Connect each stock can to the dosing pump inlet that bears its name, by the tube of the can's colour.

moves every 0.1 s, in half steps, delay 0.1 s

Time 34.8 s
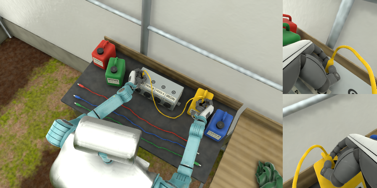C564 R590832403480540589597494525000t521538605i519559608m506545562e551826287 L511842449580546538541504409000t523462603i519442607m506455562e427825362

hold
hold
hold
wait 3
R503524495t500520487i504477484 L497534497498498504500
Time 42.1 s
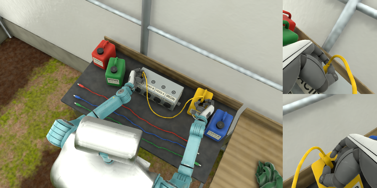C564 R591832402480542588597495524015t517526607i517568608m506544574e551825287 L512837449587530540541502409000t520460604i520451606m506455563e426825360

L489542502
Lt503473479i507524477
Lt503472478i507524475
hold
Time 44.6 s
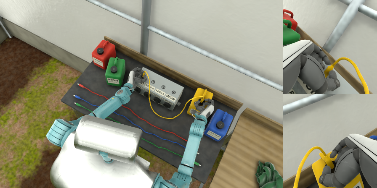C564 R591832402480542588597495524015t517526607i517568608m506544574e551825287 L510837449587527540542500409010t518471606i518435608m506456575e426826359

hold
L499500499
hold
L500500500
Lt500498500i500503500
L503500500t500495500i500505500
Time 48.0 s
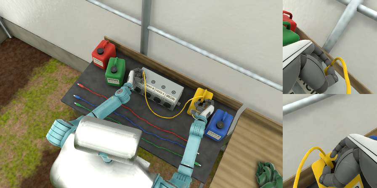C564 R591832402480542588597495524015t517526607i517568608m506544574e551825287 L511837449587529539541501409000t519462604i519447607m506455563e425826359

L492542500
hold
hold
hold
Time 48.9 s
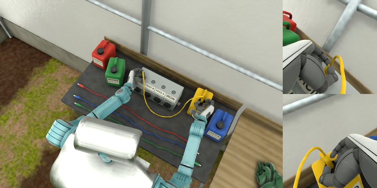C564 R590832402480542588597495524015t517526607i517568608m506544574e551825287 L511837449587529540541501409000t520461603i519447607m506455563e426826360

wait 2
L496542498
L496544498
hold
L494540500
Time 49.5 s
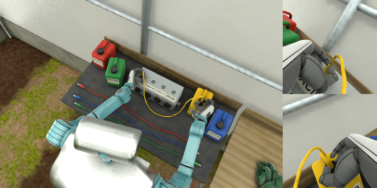C564 R590832402480542588597495524015t517526607i517568608m506544574e551825287 L511838449587530540541501409000t520461603i519447607m506455563e426826360

hold
hold
hold
L494528500t501479487i505522483m500500501
L497518500t499491496i502509493m500501505
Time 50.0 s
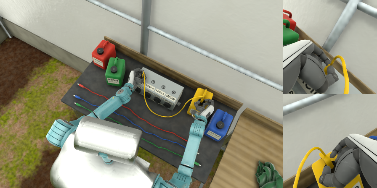C564 R591832402480542588597495524015t517526607i517568608m506544574e551825287 L511838449587530540541501409000t520461603i519447607m506455563e427826359

L497510500t498506503i499492500m500502510
L499502501t497512503i498485501m500500507
L499502501t498512503i498484501m500500503
Lt497512503m500500502
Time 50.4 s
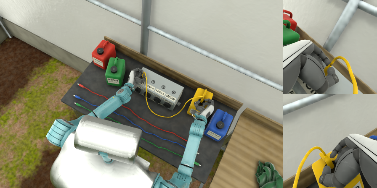C564 R591832402480542588597495524015t517526607i517568608m506544574e551825287 L511839449586532540542500409002t519466605i518441607m507457571e426826360

Lt499505501i499497500m500501504
Lt500501500i500501500
hold
R500500494 L495498497t500498499e488500505
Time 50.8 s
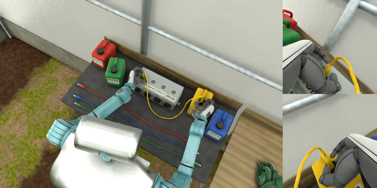C564 R591832402480542588597495524015t517526607i517568608m506544574e551825287 L511838449586531540542500409017t517476607i517431608m507457574e426826360

R502496485 L485496492t500499500
R501488475 L474488486
R499476466 L470474478
R495462464495498497500 L470454473501502507500
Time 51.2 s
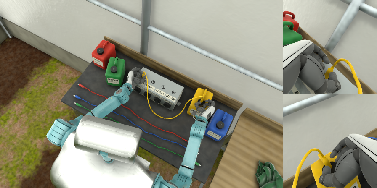C564 R591830400480542588597495524015t517526607i517568608m506544574e552826284 L508837448586531540542500409015t517474606i517432608m506457575e422826359

R492446464486496491500 L472434469500504518500
R489434467480492486500e548480482 L471418467500508527500e438470542
R485428471476490482500e557472492 L468410464500512533500e437458556
R483428469474488480500 L457418463499514535500e436452554
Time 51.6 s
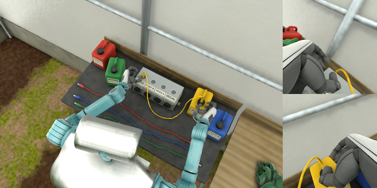C564 R589820392480551584596492527015t517526607i517568608m506544574e557825279 L502824441583540538539505408015t517474607i517432608m506457575e411824363

R481434466471488480500 L440436465501514537500e428450545
R481444458471488480500 L425458470501514537500
R479458452471488480500 L416480475501514537500
R482472447471488480500 L415496482499514538500
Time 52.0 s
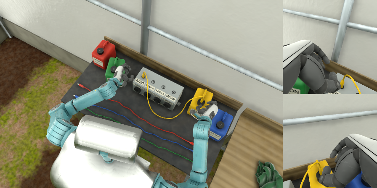C564 R585807384483569570591485537015t517526607i517568608m506544574e568818279 L489812434574560530528514405015t517474607i517432608m506457575e396814373

R482486444471488480500 L417506485500514540500
R485498444473488481500 L420512488502514538500
R485510444473488481500 L421516487501514537500
R486518448471490480500 L423516488499512535500e431418497
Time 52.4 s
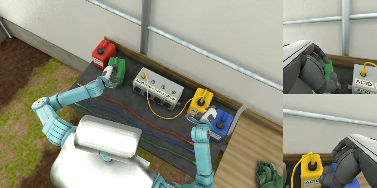C564 R582804372489583554585480548015t517526607i517568608m506544574e575813275 L471813430557578525513521403015t517474607i517432608m506457575e379801374

R487526452471490480500 L424516490501512537500
R491534457471488480500 L424518490501512537500
R492542461471488480500 L426518489501514537500
R493548468474488480500 L427520490499514538500
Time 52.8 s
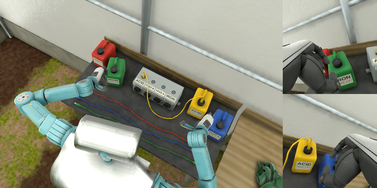C564 R579809361498594535578479559015t517526607i517568608m506544574e579810270 L454817428536591521498523403015t517474607i517432608m506457575e365783373

R496554474474488480500 L427524493499512538500
R498558480471490480500 L428530497501512537500
R500558484471490480500 L430536503501514537500
R499560490471488480500 L431544510501514537500
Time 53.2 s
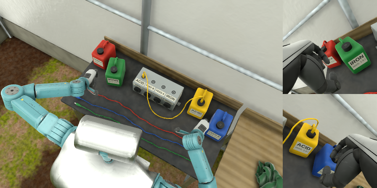C564 R579821354510598516570481569015t517526607i517568608m506544574e580809267 L438822426513597520483522404015t517474607i517432608m506457575e359764372

R500564492471488480500e500500506 L435552517501512537500
R500566494474490480500e498502510 L442560522501512537500
R502568496474490480500 L447568528501512537500
R500572497474488480500 L454572536501512537500
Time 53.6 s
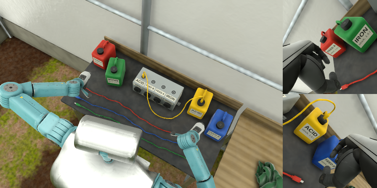C564 R579834351524597498562487578015t517526607i517568608m506544574e580809268 L423833430488597520468516406015t517474607i517432608m506457575e358761371

R502574496471488480500 L459578542501512537500
R502574496473490481500 L463580546501512537500
R503572497477490483500 L466578543501512534500
R502564496481492485500 L472568538503510527500
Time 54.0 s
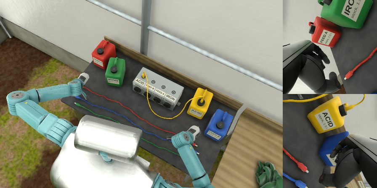C564 R580849350538590481554495584015t517526607i517568608m506544574e577812271 L413849438465591523457506410015t517474607i517432608m506457575e361779370

R502554496484494488500 L478554530502508520500
R500536497491496492500 L486534520501504513500
R501516499 L492516509
L499504501501500501500
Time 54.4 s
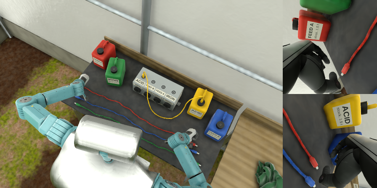C564 R581860349547584473550500587015t517526607i517568608m506544574e574815273 L408860445453584526452500412015t517474607i517432608m506457575e366790370

R500500500 L501500499
hold
R500502500
R500510500 L500508500499500499500
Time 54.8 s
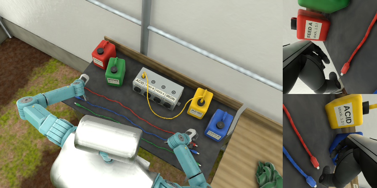C564 R581860349547584473549500587015t517526607i517568608m506544574e574815273 L408861445452584526452500412015t517474607i517432608m506457575e366790370

R501518501500500503500 L500518500
R501528501502498506500 L499528501499500496500
R501534501504498507500 L499532501498500494500
R501534499 L500532500498500494500
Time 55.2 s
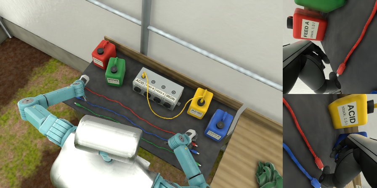C564 R581865349546585474549501587015t517526607i517568608m506544574e573815272 L408865446454585525452500412015t517474607i517432608m506457575e367792369

R500528500503500503500e500500497 L500530500498500494500
R500524500503500503500 L500524500
R500518500 L500518500
R500514500 L500514500
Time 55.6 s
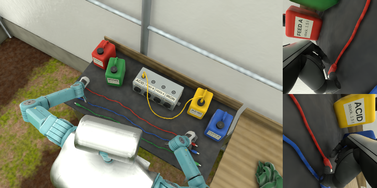C564 R581871349543587475549500587015t517526607i517568608m506544574e573816271 L408871445457587524452500412015t517474607i517432608m506457575e369795369

R500510500 L500510500
R500506500 L500506500
hold
hold
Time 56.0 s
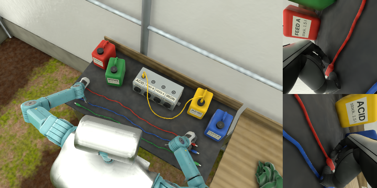C564 R581872349543587476549500587015t517526607i517568608m506544574e572816271 L408872446457587524452500412015t517474606i517432607m506457575e370797368

Rt501505500i501495500 Lt501496500i501505500
hold
hold
Ri500495501 Lt500497500i500504501
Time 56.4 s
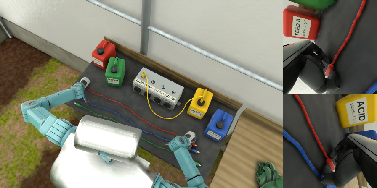C564 R581872349543587476549500587010t517529607i518564607m506544574e572816271 L408872446457587524452500412010t517471606i518436607m507457575e370797368

Li500504501
Rt500502500i500495501 Lt500498500i500504501
Rt500503500i500495500 Lt500497500i500505500
Rt500503500i500495500 Lt500497500i500505500
